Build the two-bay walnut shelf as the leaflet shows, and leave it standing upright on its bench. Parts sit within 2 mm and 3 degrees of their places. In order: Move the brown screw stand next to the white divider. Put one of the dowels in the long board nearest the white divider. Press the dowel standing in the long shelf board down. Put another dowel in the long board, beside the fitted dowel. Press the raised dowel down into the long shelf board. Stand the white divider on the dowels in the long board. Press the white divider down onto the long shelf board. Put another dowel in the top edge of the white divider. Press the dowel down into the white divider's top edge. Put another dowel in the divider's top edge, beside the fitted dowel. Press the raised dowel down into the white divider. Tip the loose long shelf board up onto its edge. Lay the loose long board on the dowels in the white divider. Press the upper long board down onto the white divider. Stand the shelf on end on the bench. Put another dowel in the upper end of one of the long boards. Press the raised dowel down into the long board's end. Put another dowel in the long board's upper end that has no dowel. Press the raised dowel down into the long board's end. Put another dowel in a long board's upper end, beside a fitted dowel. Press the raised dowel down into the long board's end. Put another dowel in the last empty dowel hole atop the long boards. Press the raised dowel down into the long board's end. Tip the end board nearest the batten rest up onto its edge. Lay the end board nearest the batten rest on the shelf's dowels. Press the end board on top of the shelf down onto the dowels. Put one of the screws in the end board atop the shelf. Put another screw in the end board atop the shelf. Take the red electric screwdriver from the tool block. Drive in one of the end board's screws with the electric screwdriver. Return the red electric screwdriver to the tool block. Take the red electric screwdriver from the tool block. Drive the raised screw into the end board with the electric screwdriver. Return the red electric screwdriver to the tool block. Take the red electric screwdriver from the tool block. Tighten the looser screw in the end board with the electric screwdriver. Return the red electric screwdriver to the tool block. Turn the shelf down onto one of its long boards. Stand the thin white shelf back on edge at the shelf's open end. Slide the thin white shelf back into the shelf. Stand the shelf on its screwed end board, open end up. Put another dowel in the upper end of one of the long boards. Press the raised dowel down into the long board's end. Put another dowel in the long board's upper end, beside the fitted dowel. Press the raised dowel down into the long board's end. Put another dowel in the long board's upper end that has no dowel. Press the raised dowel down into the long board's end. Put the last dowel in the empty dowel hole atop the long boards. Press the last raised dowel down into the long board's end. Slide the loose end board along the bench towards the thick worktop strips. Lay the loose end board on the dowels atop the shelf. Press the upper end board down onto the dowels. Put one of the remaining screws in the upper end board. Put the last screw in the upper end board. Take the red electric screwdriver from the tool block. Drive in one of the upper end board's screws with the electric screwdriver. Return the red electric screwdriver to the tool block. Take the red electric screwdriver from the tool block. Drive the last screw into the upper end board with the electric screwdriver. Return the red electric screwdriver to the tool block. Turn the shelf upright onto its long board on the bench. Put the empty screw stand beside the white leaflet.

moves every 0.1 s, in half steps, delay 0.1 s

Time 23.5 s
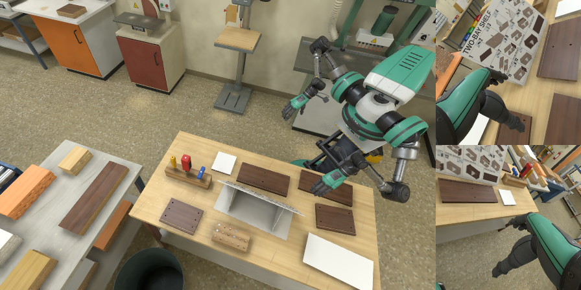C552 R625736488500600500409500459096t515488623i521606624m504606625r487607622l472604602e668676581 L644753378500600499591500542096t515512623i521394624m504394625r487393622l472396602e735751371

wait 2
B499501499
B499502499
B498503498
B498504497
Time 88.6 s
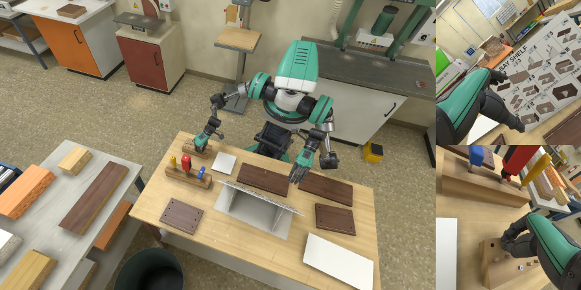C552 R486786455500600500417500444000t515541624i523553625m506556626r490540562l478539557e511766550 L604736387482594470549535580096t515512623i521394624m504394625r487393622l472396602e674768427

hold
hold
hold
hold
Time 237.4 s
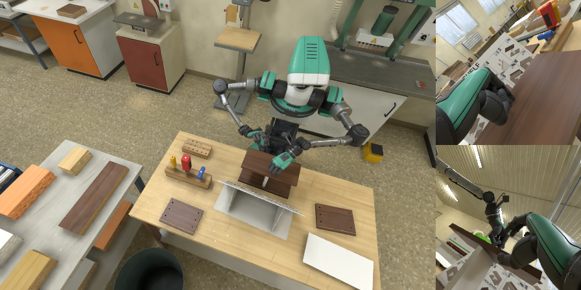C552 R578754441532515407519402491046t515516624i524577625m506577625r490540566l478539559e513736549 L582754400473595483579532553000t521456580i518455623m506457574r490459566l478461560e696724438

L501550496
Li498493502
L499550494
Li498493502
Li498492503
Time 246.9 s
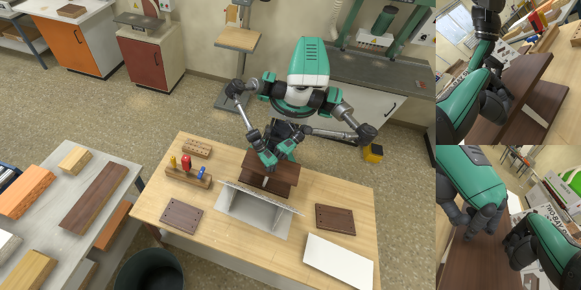C552 R581754404514598486569480431000t521544580i518547624m506544574r490540566l478539560e534703506 L590753422473594481577533554000t521456580i518453624m506457574r490459566l478461560e708722440

R499534496i499501500 L497528494
R499540496 L495534493
R497544496 L495538491
R497548496i499503501 L495540491
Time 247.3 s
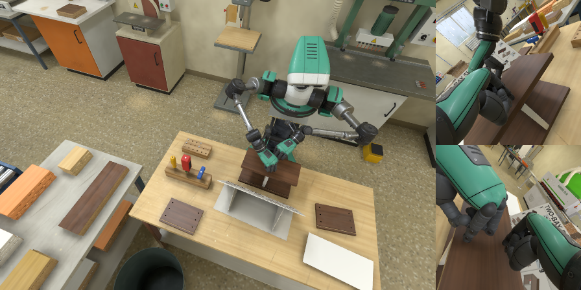C552 R582754404514598484569479431000t521544580i518546624m506544574r490540566l478539560e534704505 L591754422471594480577535554000t521456580i518453624m506457574r490459566l478461560e708723440

L495540491i499498501
hold
R495546495
hold
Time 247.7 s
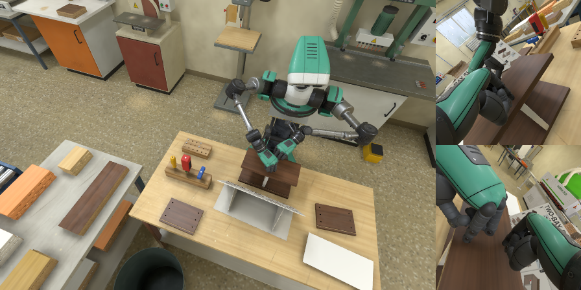C552 R582754404514598484569479431000t521544580i518545624m506544574r490540566l478539560e534705505 L591754422471593480577536553000t521456580i517453624m506457574r490459566l478461560e708723440

hold
R495548493i499504501 L493542489
L494544487
R495550493i499505502 L494546487
R493552493i498507502 L494548487
R495552493 L494550487
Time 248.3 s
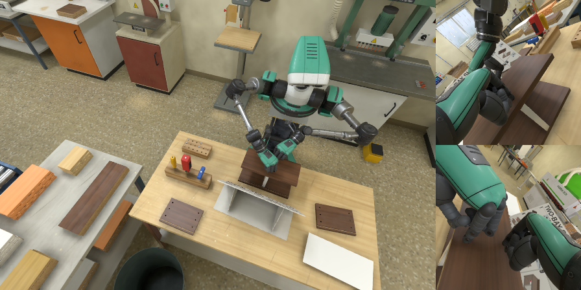C552 R582754403514598484569478431000t521544580i518545623m506544574r490540566l478539560e534705505 L590754422470593479577536553000t521456580i517453624m506457574r490459566l478461560e708724440

Ri499507502 L496552487
R497552494 L495552489
R497552496 L495552491
Ri498508502
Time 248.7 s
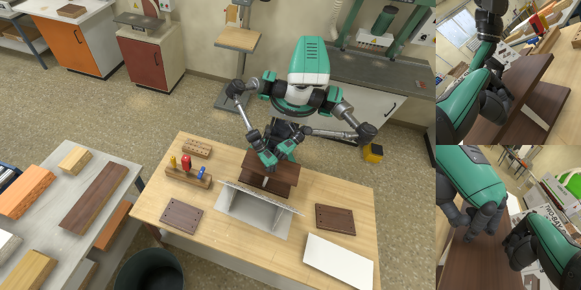C552 R582754404514598484569478431000t521543580i518545623m506544574r490540566l478539560e534705505 L590754422470593479576537553000t521456580i517453624m506457574r490459566l478461560e708724440

R495552493 L493552489
Ri498509503
hold
R495552491i499507502
Ri498509503
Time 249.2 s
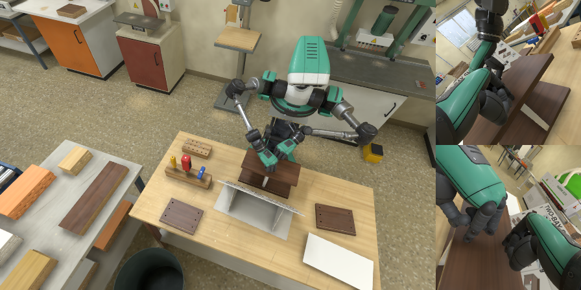C552 R582754404514598484569478431000t521544580i518546624m506544574r490540566l478539560e534705505 L590754422470593479576537553000t521456580i517453624m506457574r490459566l478461560e708724440

R495550493 L493550489
R495534495i498507502 L495538489
R494516499 L497524494
R494494501i499507502 L499510496
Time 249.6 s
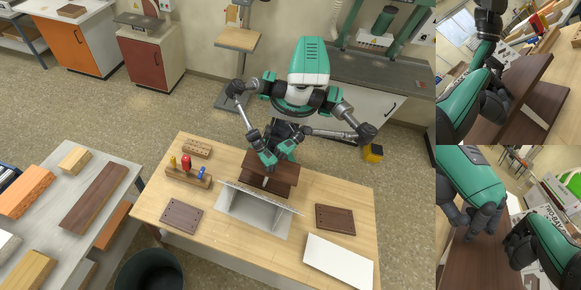C552 R581754404514598485569480431000t521544580i517548624m506544574r490540566l478539560e534704505 L591754422471594480577535554000t521456580i517453624m506457574r490459566l478461560e708723440

R490472503 L502494498
R483450506i500500501 L510472497
R483446510i500497499 L516454498
R489466509i501495499 L519452496
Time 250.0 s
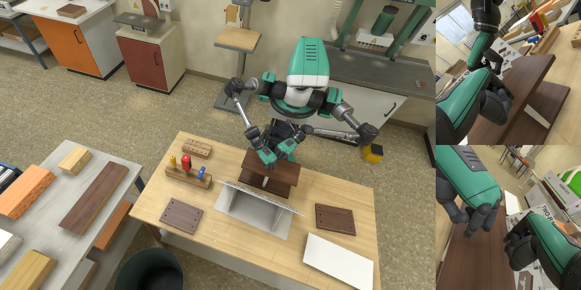C552 R578746405513598486569481431000t521544580i517552626m506544574r490540566l478539560e533701508 L592749421473594481577533554000t521456580i517451625m506457574r490459566l478461560e710720441

Ri501496499 L515462494i500501500
R498504498 L507480495
hold
L500502500
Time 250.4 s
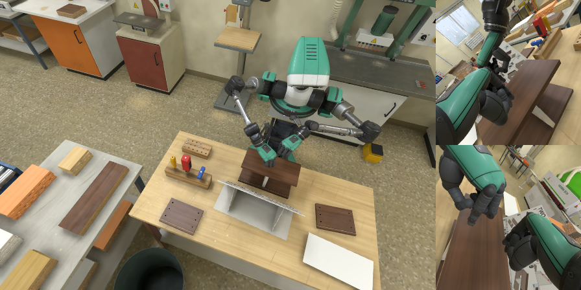C552 R577744405513598486569481431000t521544580i518548625m506544574r490540566l478539560e533700508 L594743420473594481577533554000t521456580i517453624m506457574r490459566l478461560e711718442

hold
hold
hold
R500504500 L500504498
R500506502
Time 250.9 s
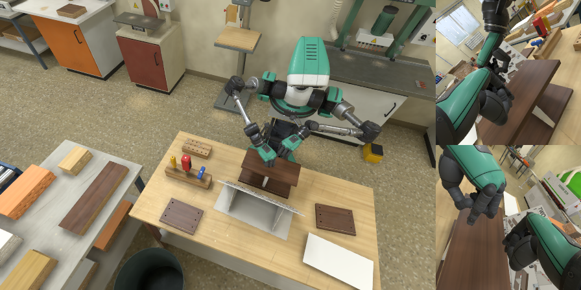C552 R578744406513598486569481431000t521544580i518548625m506544574r490540566l478539560e533700508 L594743420473594481577533554000t521456580i517453624m506457574r490459566l478461560e711718442

L500504500
hold
hold
hold
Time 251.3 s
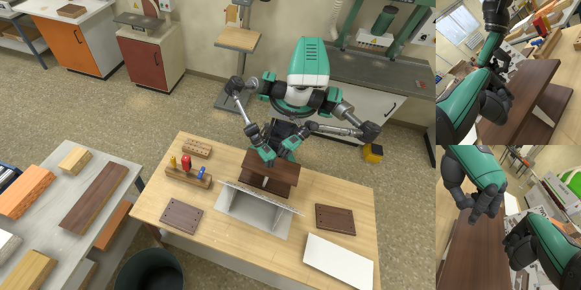C552 R578745406513598487569481431000t521544580i518548625m506544574r490540566l478539560e533700509 L594744420473594481577533554000t521456580i517453624m506457574r490459566l478461560e711718442

B499498500
B495493500
B489486500
B484479500
B479472500
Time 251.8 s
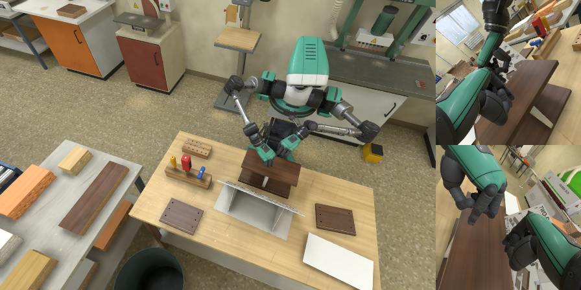C552 R575745409513598487569482430000t521544580i518548625m506544574r490540566l478539560e529700514 L592744424473594482577533554000t521456580i517453624m506457574r490459566l478461560e707719447

B474466500
B470461500
B468458500
B467457500
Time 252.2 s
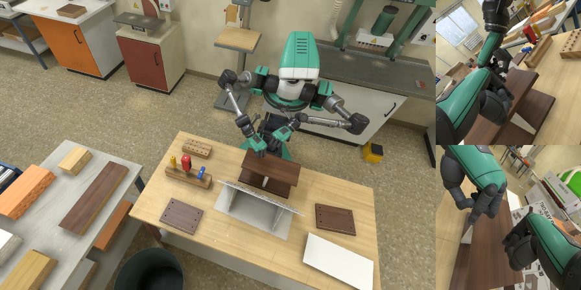C552 R565745426513598487569481431000t521544580i518548625m506544574r490540566l478539560e519700531 L582744440473594482577533554000t521456580i517453624m506457574r490459566l478461560e697719464

B467457500
B468458501
B471462501
B474467500
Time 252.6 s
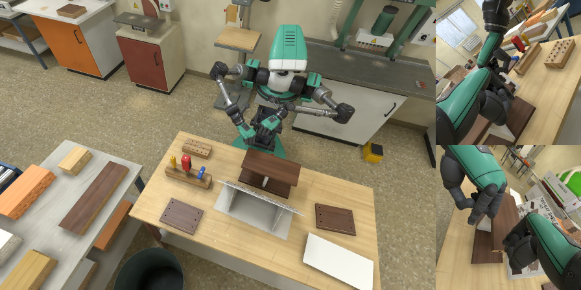C552 R553745445513598486570481431000t521544580i518548625m506544574r490540566l478539560e507700549 L569744460473594481577533554000t521456580i517453624m506457574r490459566l478461560e685719483

B479472500
B484478500
B490486500
hold
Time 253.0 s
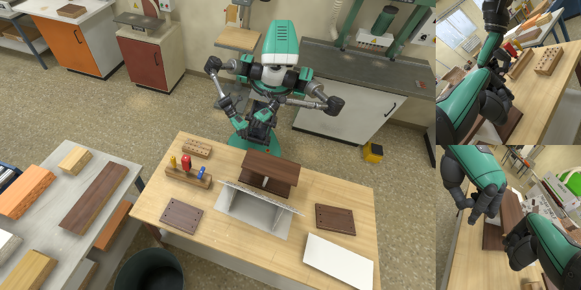C552 R545745457513598486569481431000t521544580i518548625m506544574r490540566l478539560e500700559 L562744471473594481577533554000t521456580i517453624m506457574r490459566l478461560e679719493

hold
hold
Lt500500502i500496501m500500501
Lt499502517i499488503m499499510r500501505l500501501
